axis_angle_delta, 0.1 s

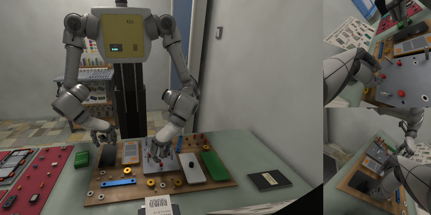R 492 -96 79, 0 2 -100, 6 100 2, 33, tips 13 16 134, 16 85 136, 6 47 80, -11 43 71. L 603 139 75, 7 -3 -100, -50 86 -7, 23, tips 15 -31 134, 26 -70 136, 6 -70 135, -11 -43 71. Base. Camera 1088 63 544, -88 14 -45, 15 99 1

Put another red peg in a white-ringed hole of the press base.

right position: 0.0 0.0 0.0; gripper: 3.3; thumb: 0.0 0.0 0.0; index: 0.0 -0.1 -0.1; middle: 0.0 0.0 0.0; ring: 0.0 0.0 0.0
left position: -1.2 1.5 3.1; rotation: -0.23 0.97 -0.08 0.3; gripper: 2.2; thumb: 0.0 -0.1 0.0; index: 0.0 0.0 0.0; middle: 0.0 0.0 0.0; ring: 0.0 0.0 0.0
base: 0.0 0.0 0.0
